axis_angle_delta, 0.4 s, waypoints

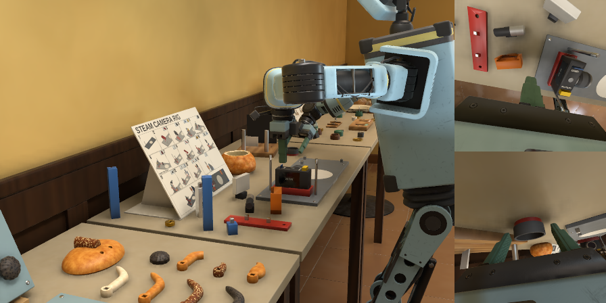R 508 -418 876, 23 67 -71, -94 33 0, 82. L 333 261 1001, -1 -1 -100, 2 -100 1, 0. Base. Camera -139 1731 1376, 40 -89 -22, -91 -40 -2

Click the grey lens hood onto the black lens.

right position: 0.0 0.0 -0.8; rotation: -0.50 -0.57 -0.66 0.1
left position: 0.0 0.0 0.0
base: 0.0 0.0 0.0
